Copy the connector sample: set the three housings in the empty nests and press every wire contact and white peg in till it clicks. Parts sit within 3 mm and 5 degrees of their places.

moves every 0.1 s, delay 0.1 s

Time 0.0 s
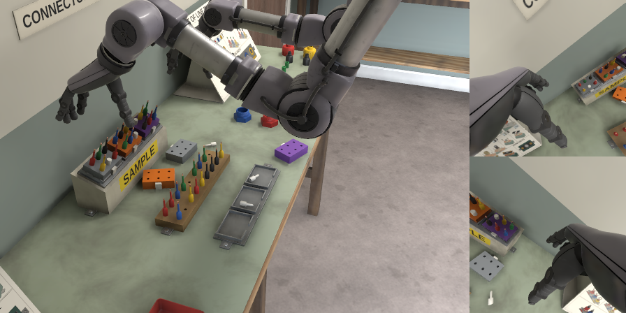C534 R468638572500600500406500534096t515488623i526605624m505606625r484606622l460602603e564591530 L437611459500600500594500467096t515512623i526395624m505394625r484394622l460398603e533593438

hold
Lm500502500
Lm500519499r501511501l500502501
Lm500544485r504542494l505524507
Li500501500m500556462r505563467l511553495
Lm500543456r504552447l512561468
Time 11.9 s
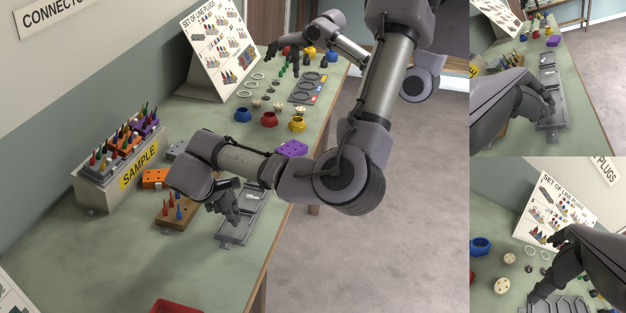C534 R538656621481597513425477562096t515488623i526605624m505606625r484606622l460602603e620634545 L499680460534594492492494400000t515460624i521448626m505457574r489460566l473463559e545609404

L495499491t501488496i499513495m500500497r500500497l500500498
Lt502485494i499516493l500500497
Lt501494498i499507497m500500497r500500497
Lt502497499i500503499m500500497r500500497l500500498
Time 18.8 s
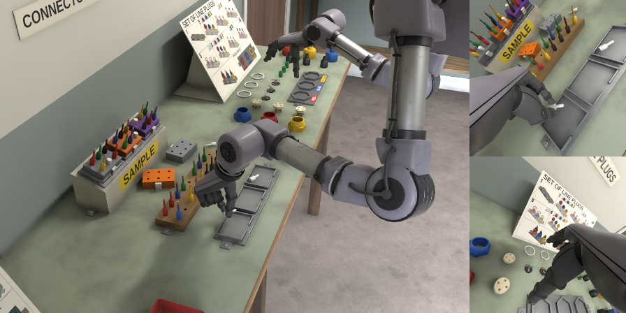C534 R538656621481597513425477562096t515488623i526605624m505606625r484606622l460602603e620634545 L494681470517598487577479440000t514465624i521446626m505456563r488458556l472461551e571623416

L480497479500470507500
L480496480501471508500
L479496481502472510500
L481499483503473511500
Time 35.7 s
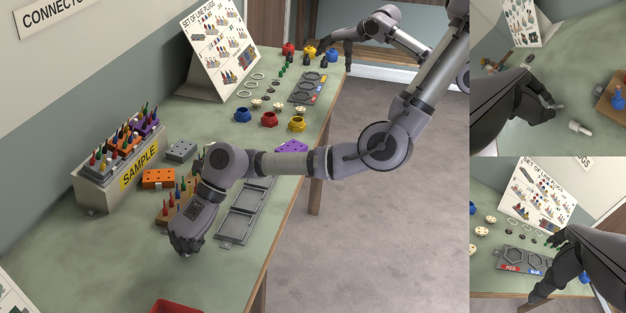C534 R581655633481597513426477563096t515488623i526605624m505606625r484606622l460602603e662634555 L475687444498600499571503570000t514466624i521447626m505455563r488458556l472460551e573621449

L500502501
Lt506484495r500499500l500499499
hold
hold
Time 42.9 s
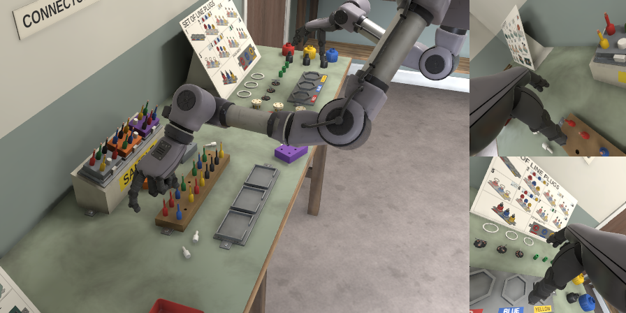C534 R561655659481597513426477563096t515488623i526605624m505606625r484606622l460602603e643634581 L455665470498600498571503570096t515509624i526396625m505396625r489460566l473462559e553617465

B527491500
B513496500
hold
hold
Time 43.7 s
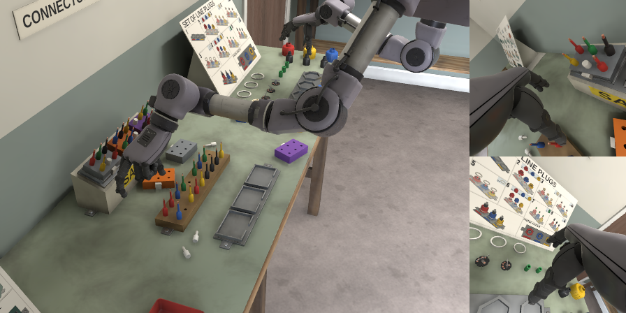C534 R554655669481597513426477563096t515488623i526605624m505606625r484606622l460602603e635634591 L447665480498600498571503570096t515509624i526396625m505396625r489460566l473462559e546617475

L502502509501497500500
L504504521501493500500
L508511535502489499500
L511516546502488498500
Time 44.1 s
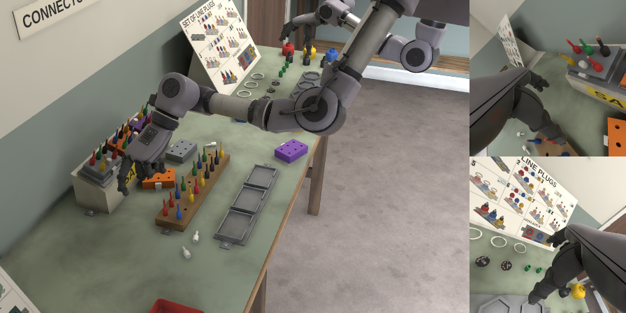C534 R553656668481597513426477563096t515488623i526605624m505606625r484606622l460602603e635634591 L448666483498600499568502573096t515509624i526396625m505396625r489460566l473462559e545619479

L512517553501488498500
L512515558501489499500
L513511559500491499500
L513508559500493499500
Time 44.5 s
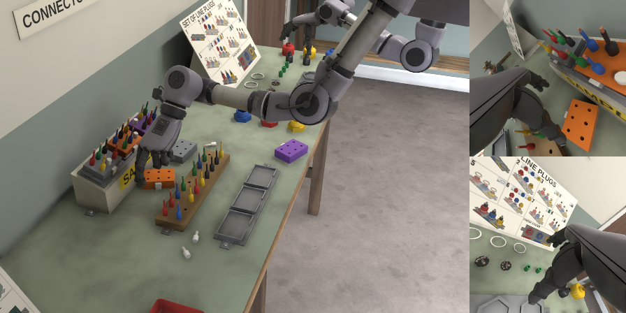C534 R553656669481597513426477563096t515488623i526605624m505606625r484606622l460602603e635634591 L452672504500600501555499584096t515509624i526396625m505396625r489460566l473462559e545624500

L513504560500494499500
L513501559500495499500
L514499557499496500500
L513499552
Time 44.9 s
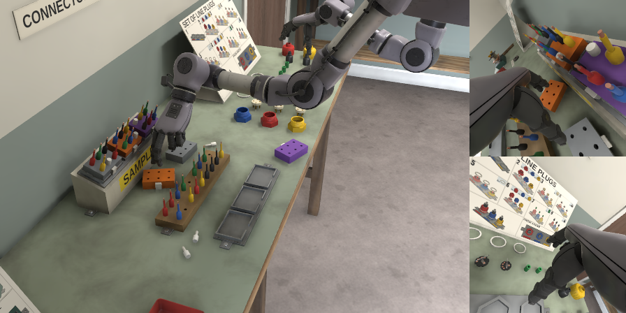C534 R553656669481597513426477563096t515488623i526605624m505606625r484606622l460602603e635634591 L457674528501600501547499588096t515509624i526396625m505396625r489460566l473462559e546624521

L510503538500499500500
L507507523500499500500
L503506510
hold
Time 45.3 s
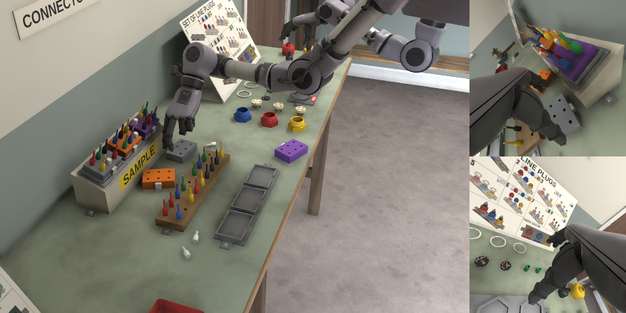C534 R553656669481597513426477563096t515488623i526605624m505606625r484606622l460602603e635634591 L462675545500600500545500589096t515509624i526396625m505396625r489460566l473462559e547621533

hold
L500500500
hold
hold
L501500500
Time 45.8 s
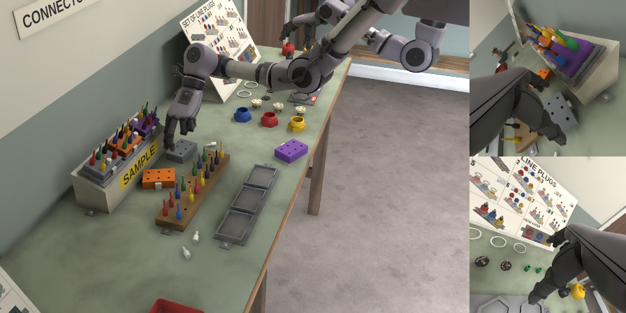C534 R554656669481597513426477563096t515488623i526605624m505606625r484606622l460602603e635634591 L462675545500600500544500590096t515509624i526396625m505396625r489460566l473462559e547621534

hold
hold
hold
L500509499
L499518498
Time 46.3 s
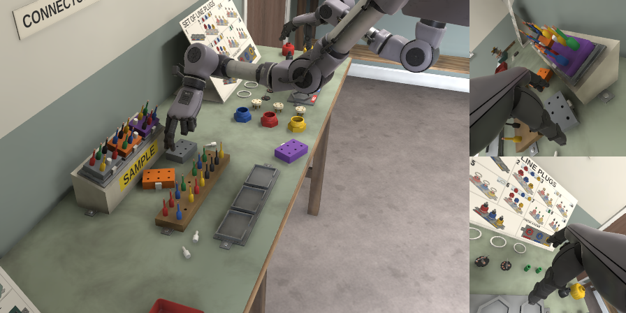C534 R553656669481597513426477563096t515488623i526605624m505606625r484606622l460602603e635634591 L462675545500600500544500590096t515509624i526396625m505396625r489460566l473462559e548621534

L500521498
L499517500500499501500
L500513500
L500509500
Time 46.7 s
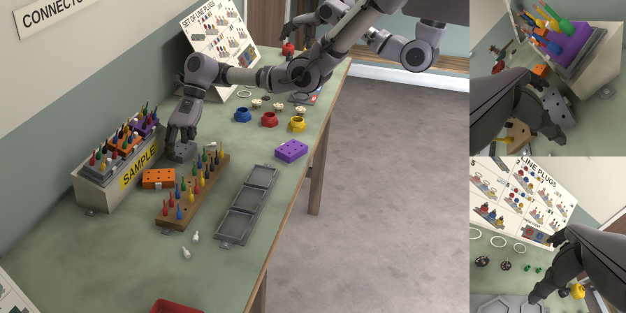C534 R554656669481597513426477563096t515488623i526605624m505606625r484606622l460602603e635634591 L462683545500600500544500590096t515509624i526396625m505396625r489460566l473462559e547620534

L500505500
L500502500
hold
hold
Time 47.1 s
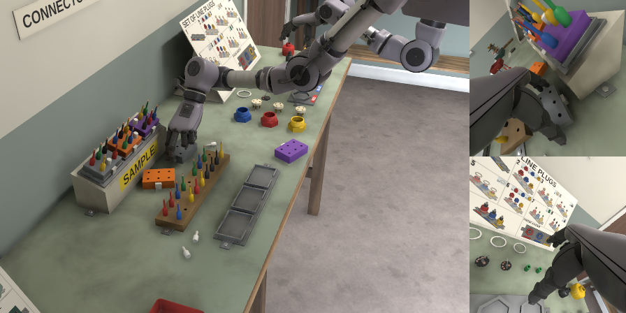C534 R553656669481597513426477563096t515488623i526605624m505606625r484606622l460602603e635634591 L462685545500600500544500590096t515509624i526396625m505396625r489460566l473462559e546620535

Lt500498500i500502500m500502500
Lt500495500i499505500m500505500
Lt500495500i500505500
Lt500495500i500505500m500505500
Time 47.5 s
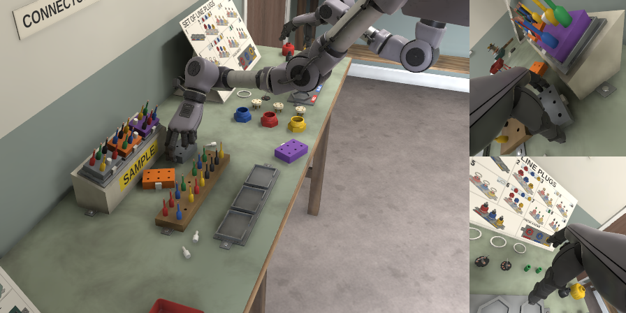C534 R553656669481597513426477563096t515488623i526605624m505606625r484606622l460602603e635634591 L462685545500600500544500590091t515506624i525401625m505399625r489460566l473462559e546620535

Lt500494500i499505500m500505500
Lt500494500i499505500m500505500
Lt500494500i500505500m500505500
Lt500499500i500501500m500505500
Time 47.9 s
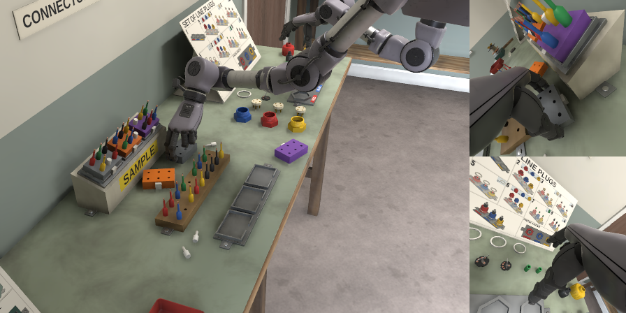C534 R554656669481597513426477563096t515488623i526605624m505606625r484606622l460602603e635634591 L462685545500600500544500590079t515500624i525406625m505406625r489460566l473462559e546620535

Lt500493501i500503501m500502500
Lt501480501i499509501m500508500r500500498l500500498
Lt502467498i499516501m500513499r500500497
Lt502464496i499518500m500516498l500500497
Lr500500497
Lt502467496m500517498r500500497l500500498
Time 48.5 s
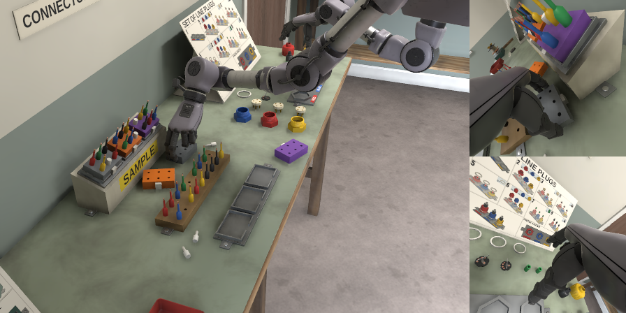C534 R554656669481597513426477563096t515488623i526605624m505606625r484606622l460602603e635634591 L462685545500600500544500590076t514497624i525406625m505406625r489460563l473462557e546620535

Lt503467497l500500498
Lr500500497l500500498
hold
L500499500m500516499r500499497l500499498
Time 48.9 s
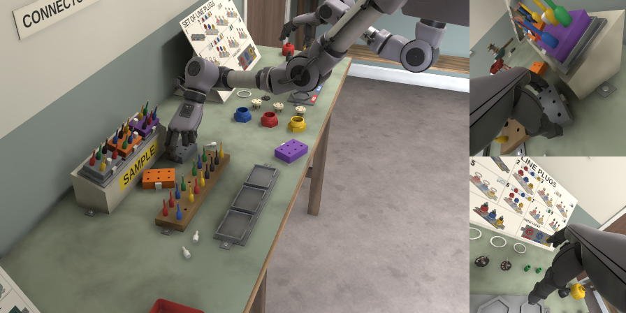C534 R553656669481597513426477563096t515488623i526605624m505606625r484606622l460602603e635634591 L462685545500600500544500590076t514498624i525407625m505406625r489460559l473462555e546620535

L500493500
L500486500
L500477500r500499499l500499498
L500469500
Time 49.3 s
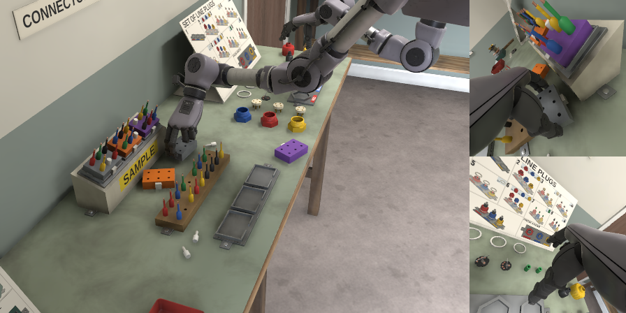C534 R554656669481597513426477563096t515488623i526605624m505606625r484606622l460602603e635634591 L462681545500600500544500590076t514498624i525407625m505406625r488459557l473462553e547621534

L499464500
L499462500t504466497r500499499l500499499
L500465500
L500470500
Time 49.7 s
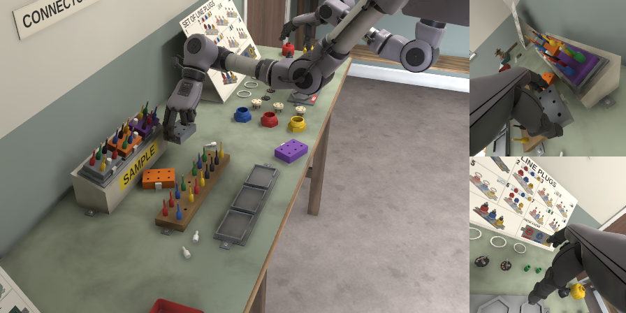C534 R553656669481597513426477563096t515488623i526605624m505606625r484606622l460602603e635634591 L462665545499600500544500590076t515498624i525407625m505406625r488457556l472460551e548621534

L500482500
hold
hold
hold
B497503500
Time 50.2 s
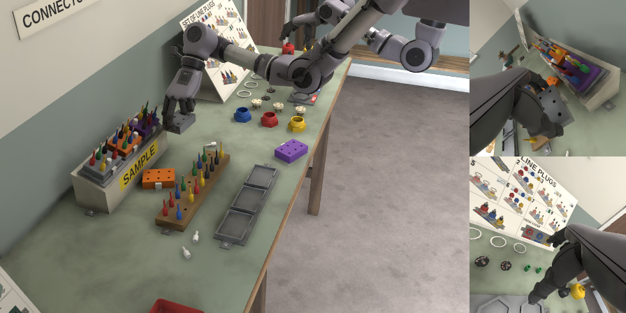C534 R554656669481597513426477563096t515488623i526605624m505606625r484606622l460602603e635634591 L462661545500600500544500590076t515498624i525407625m505407625r488457556l472460551e547621534

B488512500
B477524501
B468534501
B463539501
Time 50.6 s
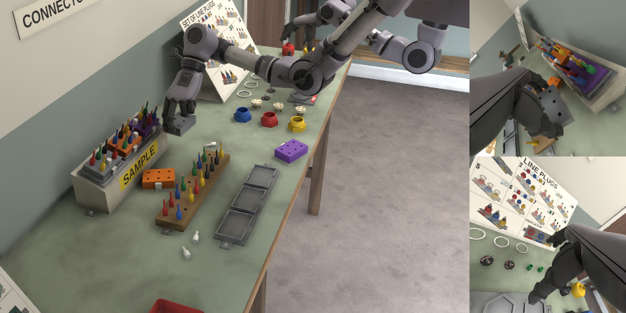C534 R554655664481597513425477563096t515488623i526605624m505606625r484606622l460602603e636634585 L463661540500600500544500590076t515498624i525407625m505407625r488457556l472460551e548621528

B466536501
B473529501
B484516500
hold
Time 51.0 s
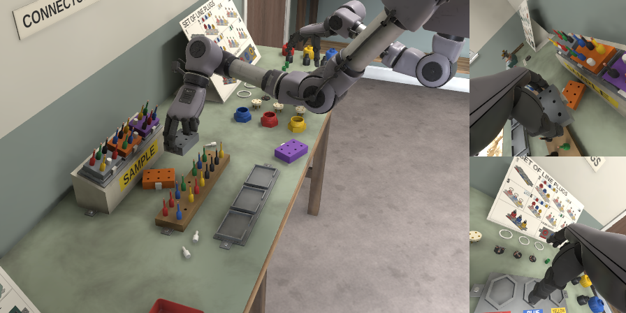C534 R557656642481597513425477562096t515488623i526605624m505606625r484606622l460602603e639634565 L466661518500600500543500590076t515498624i525407625m505407625r488457556l472460551e552621508

hold
hold
hold
hold
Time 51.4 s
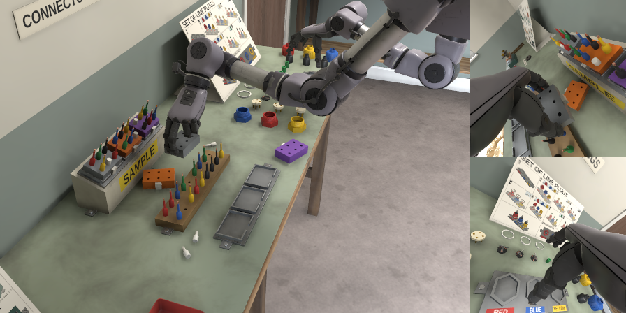C534 R558655641481597513425477562096t515488623i526605624m505606625r484606622l460602603e639634564 L467661517500600500543500590076t515498624i525407625m505407625r488457556l472460551e552621506

hold
L500500501
hold
hold
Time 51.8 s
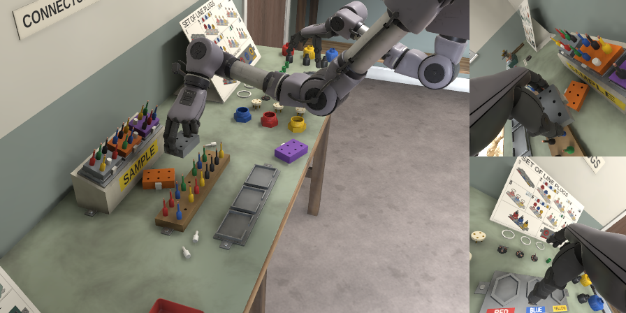C534 R558656641481597513425477562096t515488623i526605624m505606625r484606622l460602603e639634564 L467661517500600500543500590076t515498624i525407625m505407625r488457556l472460551e552621506

L500488500
L500477498500501500500
L497472489501505497500
L496478477502510494500
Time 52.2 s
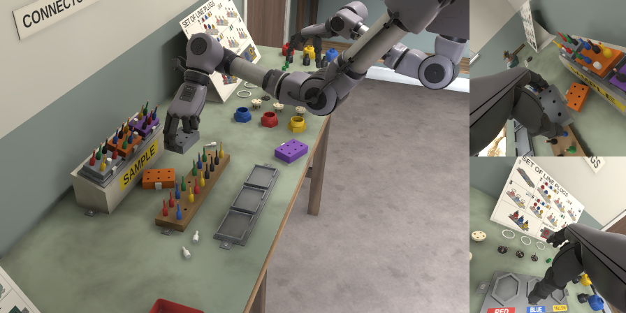C534 R558656641481597513425477562096t515488623i526605624m505606625r484606622l460602603e639634564 L467656517500600500544500590076t515498624i525407625m505407625r488457556l472460551e552621506

L493491464502517491500
L493506457502523490500
L494514454502527490500
L496514456502529491500
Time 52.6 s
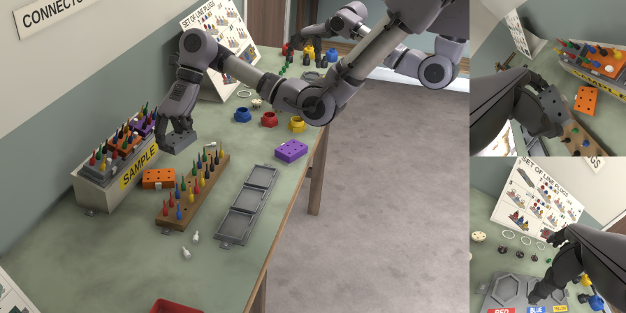C534 R558656641481597513425477562096t515488623i526605624m505606625r484606622l460602603e639634564 L465652504511599502562492578076t515498624i525407625m505407625r488457556l472460551e549623493

L497512460502529491500
L498510463502529492500
L500507467501529493500
L503506470501529494500
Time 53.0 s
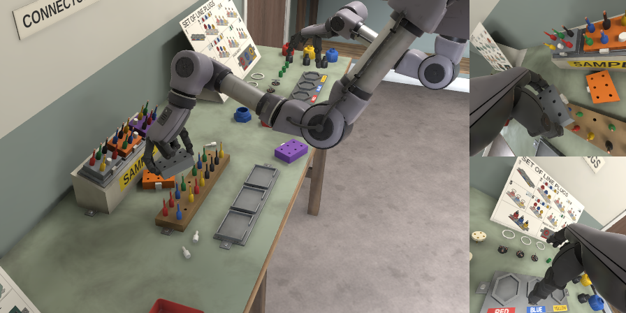C534 R558656641481597513425477562096t515488623i526605624m505606625r484606622l460602603e639634564 L464658488523597497586481547076t515498624i525407625m505407625r488457556l472460551e549623471

L504504474501529495500
L505503476501528495500
L507501478501528495500
L508500481501528495500
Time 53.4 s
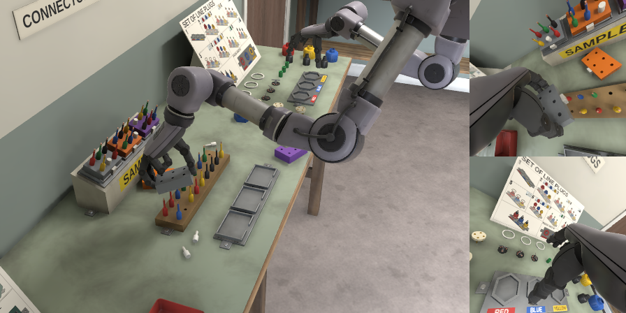C534 R558656641481597513425477562096t515488623i526605624m505606625r484606622l460602603e639634564 L466659476528595487596473508076t515498624i525407625m505407625r488457556l472460551e550619451

L510499484502529495500
L511499486502529495500
L513498489503529496500
L515498491503529496500t502466497
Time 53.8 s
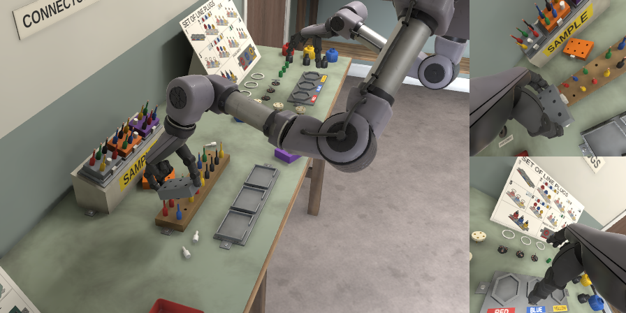C534 R558656641481597513425477562096t515488623i526605624m505606625r484606622l460602603e639634564 L470659469527594477589467469076t515498624i525407625m505407625r488457556l472460551e551611435

L517497493503529495500
L517497495504528495500
L519497497505528495500
L521497498506528495500
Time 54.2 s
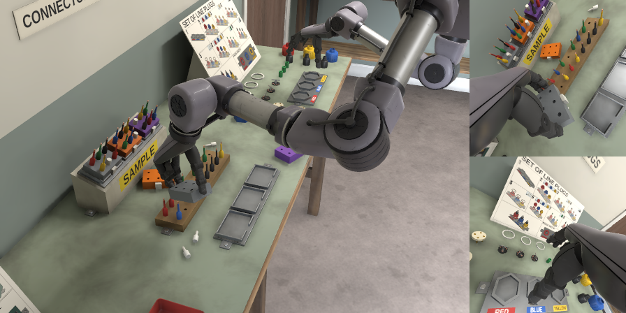C534 R558656641481597513425477562096t515488623i526605624m505606625r484606622l460602603e639634564 L476658465522593471566464435076t515498624i525407625m505407625r488457556l472460551e551599422

L524497500506529495500
L524497502507528496500
L526497504509527496500
L528498504510527495500
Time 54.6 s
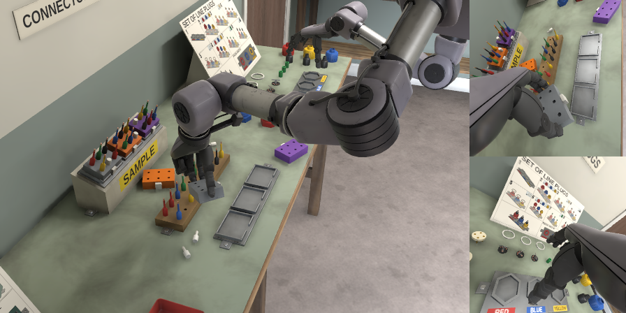C534 R558656641481597513425477562096t515488623i526605624m505606625r484606622l460602603e639634564 L486657466515594471532467411076t514498624i525407625m505406625r488457556l472460551e549585413

L529499505511527496500
L528500506513526497500
L525503504514525499500
L519509501515523501500
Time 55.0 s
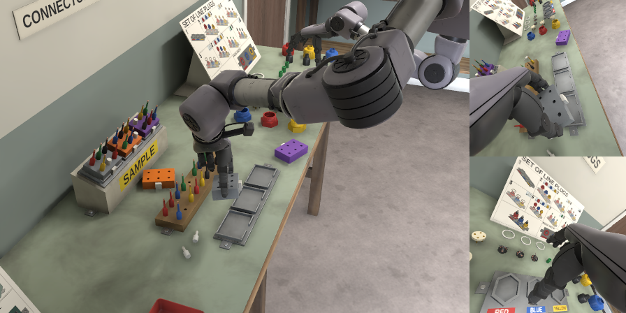C534 R558656641481597513425477562096t515488623i526605624m505606625r484606622l460602603e639634564 L497657468510598481495481402076t514498624i525407625m505407625r488457556l472460551e546570410

L510523495514518504500
L502535492512513506500
L499540493508507505500
L499536497
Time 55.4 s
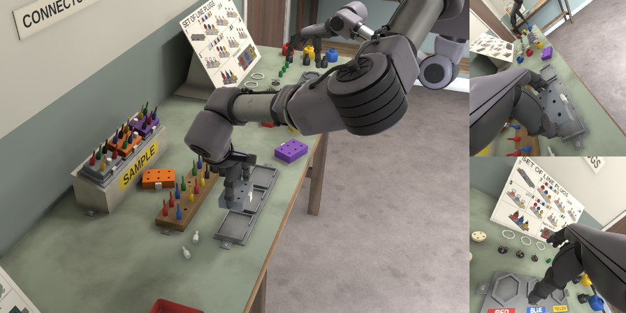C534 R558656641481597513425477562096t515488623i526605624m505606625r484606622l460602603e639634564 L501665467502600498470498405076t514498624i525407625m505407625r488457556l472460551e550577410

L499531499500501501500
L499524500
L499515500
hold
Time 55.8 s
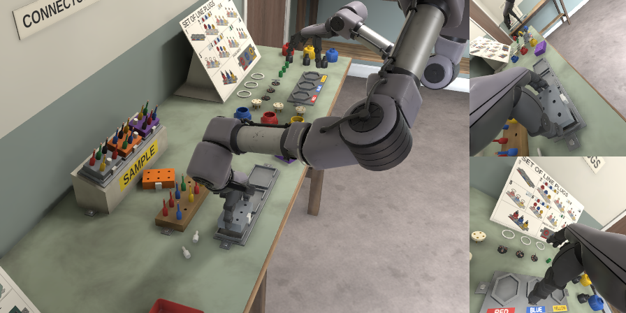C534 R558656641481597513425477562096t515488623i526605624m505606625r484606622l460602603e639634564 L501678467500600501467501406076t514498624i525407625m505407625r488457556l472460551e556595416

hold
hold
hold
hold
hold
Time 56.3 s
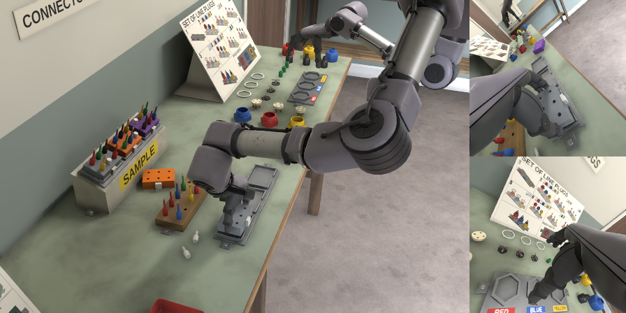C534 R558656641481597513425477562096t515488623i526605624m505606625r484606622l460602603e639634564 L501680467500600500467500406076t514498624i525407625m505407625r488457556l472460551e557597417

L500499501
hold
Lt504466497
hold
hold
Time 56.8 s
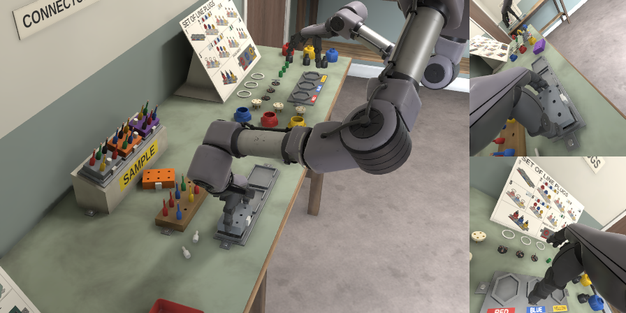C534 R558656641481597513425477562096t515488623i526605624m505606625r484606622l460602603e639634564 L501680467500600500467500406076t515498624i525407625m505407625r488457556l472460551e557597417

L500501500
L500502500
L500503500500499499500
L500503500
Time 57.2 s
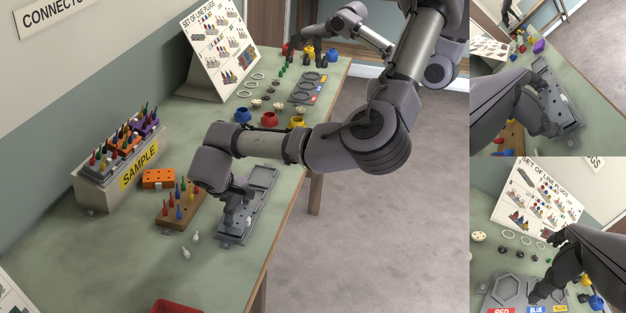C534 R558656641481597513425477562096t515488623i526605624m505606625r484606622l460602603e639634564 L501680467500600500467500406076t515498624i525407625m505407625r488457556l472460551e557597417

L500504500
L500505500
L500505500
L500505499
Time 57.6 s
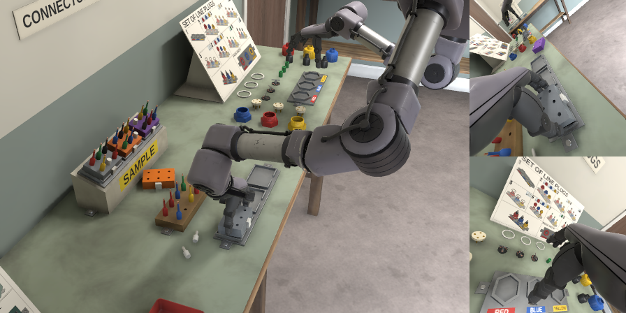C534 R558656641481597513425477562096t515488623i526605624m505606625r484606622l460602603e639634564 L501682467501600500468500405076t515498624i525407625m505407625r488457556l472460551e557599419

L500505499
L501505499
hold
hold
L499503500
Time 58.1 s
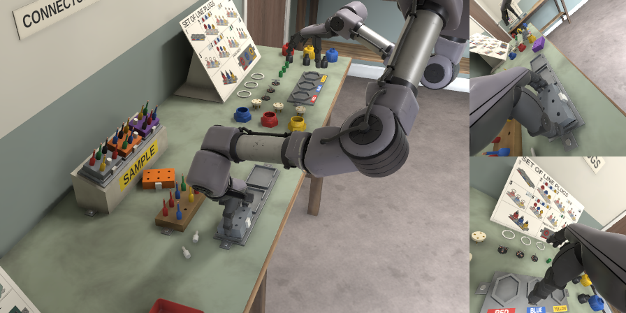C534 R558656641481597513425477562096t515488623i526605624m505606625r484606622l460602603e639633564 L501683467501600500468500405076t515498624i525407625m505406626r488457556l472460551e558601420

L498502501
L498502501
L498503500500500501500t501467497
L499502501
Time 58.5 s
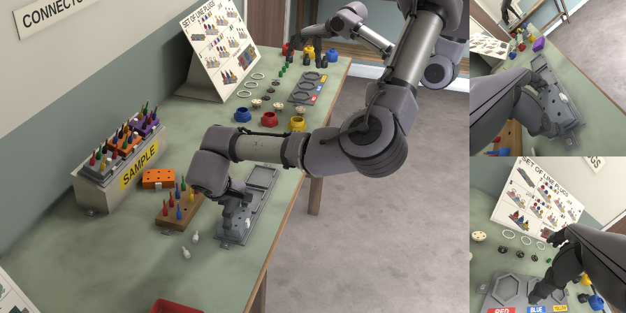C534 R558656641481597513425477562096t515488623i526605624m505606625r484606622l460602603e639634564 L500683467501600500468500405076t516498624i525407625m505406626r488457556l472460551e557601420

L499501500
L500501500
hold
hold
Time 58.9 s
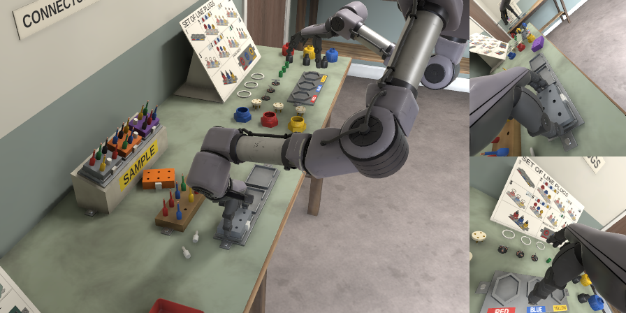C534 R558656641481597513425477562096t515488623i526605624m505606625r484606622l460602603e639634564 L501684467501600500467500405076t515498624i525407625m505407625r488457556l472460551e558602420

Lt501475499i499513501m500512500
L500500500t500491500i500504500m500504500
Lt500501500i500499500m500499500
hold
Lt500501500i500499500
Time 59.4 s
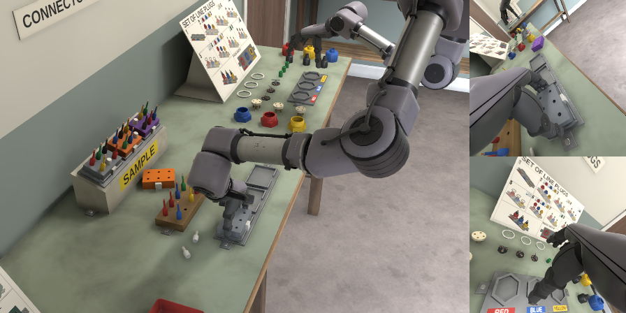C534 R558656641481597513425477562096t515488623i526605624m505606625r484606622l460602603e639634564 L501684467500600500467500405078t515499624i525406625m505406625r488457556l472460551e558601420

Li500499500m500499500
Lt500502500i500497500m500497500
Lt500507500i501494500m500493500r500501503l500501502
Lt500509499i501494500m500492500r500501505l500501504
Lt500506500m500495500r500501505l500501504
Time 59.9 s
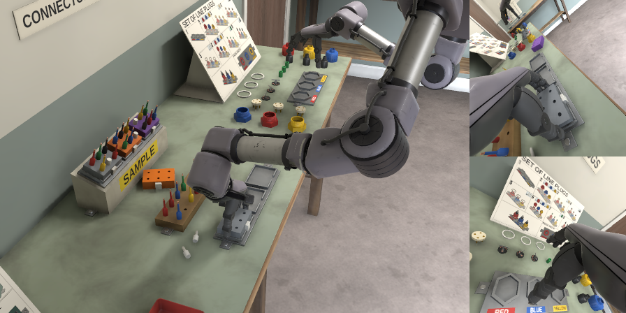C534 R558656641481597513425477562096t515488623i526605624m505606625r484606622l460602603e639634564 L501684467500600500468500405090t515505624i525400625m505400626r488458557l472461552e558601420

Lm500499500r500501506l500501505
Lr500501505l500501504
Lr500501504l500501504
hold
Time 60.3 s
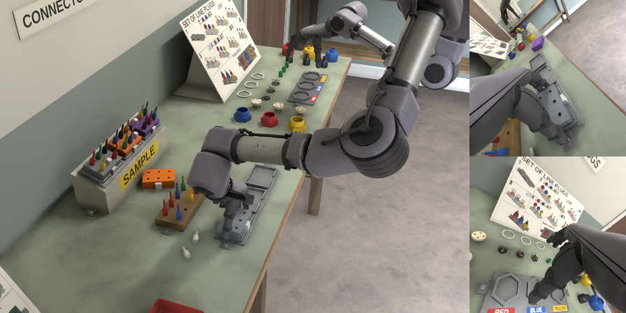C534 R558656641481597513425477562096t515488623i526605624m505606625r484606622l460602603e639634564 L501684467500600500468500405096t515509624i526398625m505397625r489459564l473462557e558601420

Lr500501501
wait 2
L500492500
L500484500
L499478499
L499479500
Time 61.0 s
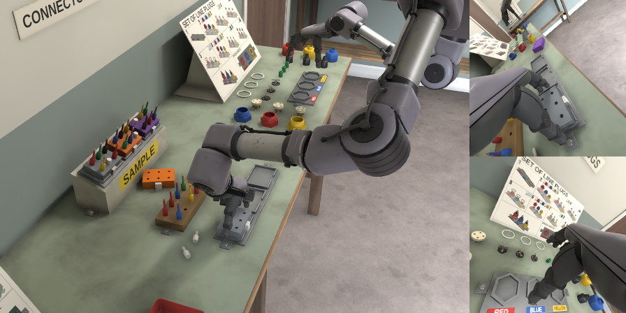C534 R558656641481597513425477562096t515488623i526605624m505606625r484606622l460602603e639634564 L501681467500600500468500405096t515509624i526398625m505397626r489460566l473462559e557598418

L500486501
hold
hold
hold
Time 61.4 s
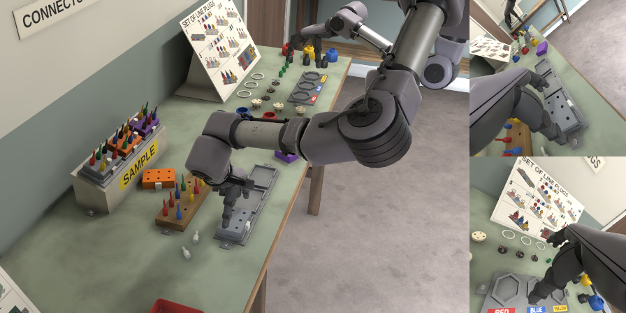C534 R558656641481597513425477562096t515488623i526605624m505606625r484606622l460602603e639634564 L501675467500600500468500405096t515509624i526398625m505397626r489460566l473462559e555592414

L500488499t500498501i500503501m500501500
L497478500t500494500i499506500m500504499
L485475503500497503500t500495500m500504500
L470480508501493507500i500504500m500505500
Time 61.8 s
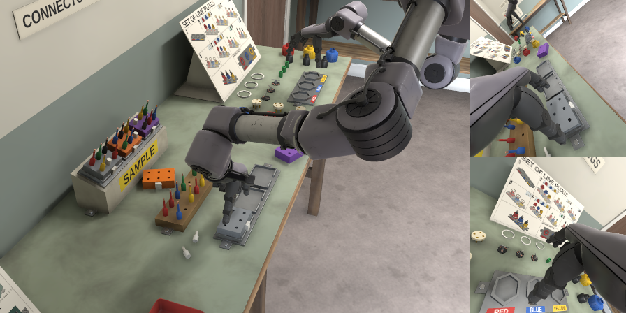C534 R558656641481597513425477562096t515488623i526605624m505606625r484606622l460602603e639634564 L500669467500600500468500405090t515507624i525402626m505400625r489460566l473462559e552584412

L455490514501490510500i500503500m500505500
L445498518501487512500
L443504527502486511500t500500499m500503500
L444505533502485511500
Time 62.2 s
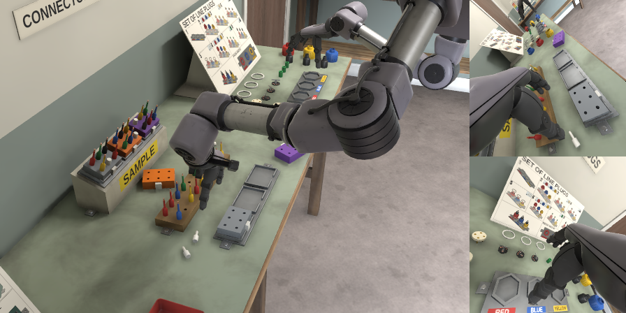C534 R558656641481597513425477562096t515488623i526605624m505606625r484606622l460602603e639634564 L483665472488599500480498402082t515503625i525406626m505405625r489460566l473462559e550590416

L450505541501486508500t500490501i500505500m500505500r500500499l500500499
L454505548501487506500t500499500i500499500m500500501r500500501l500500501
L461504555501489504500t500495500i500502500m500502500r500499500l500500501
L468503559501491503500t500502499i500497500m500498500r500500501l500500501
